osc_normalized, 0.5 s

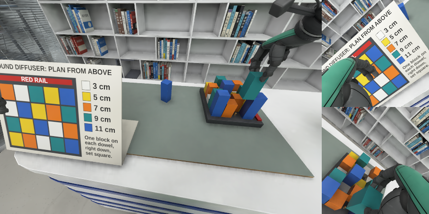R 598 -321 226, -2 -2 -100, 99 -12 -2, 35, tips 15 20 124, 24 71 126, 7 71 126, -10 43 56, -22 41 51. L 364 314 253, 0 -1 -100, -98 20 0, 62, tips 15 -8 124, 24 -86 125, 6 -86 125, -10 -40 66, -21 -39 60. Base. Head 0 22. Camera 241 0 393, 75 0 -66, 0 -100 0

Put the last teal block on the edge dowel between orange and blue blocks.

[0.007, 0.002, -0.422, 0.000, 0.000, 0.000, 0.57, 0.000, 0.022, -0.005, 0.003, -0.013, -0.001, -0.003, -0.007, 0.000, 0.000, 0.000, 0.000, 0.000, 0.000, 0.000, 0.000, 0.000, 0.000, 0.000, 0.000, 0.000, -0.30, 0.000, 0.000, 0.000, 0.000, 0.000, 0.000, 0.000, 0.000, 0.000, 0.000, 0.000, 0.000, 0.000, 0.000, 0.000, 0.000, 0.000, 0.000, 0.000, 0.000]
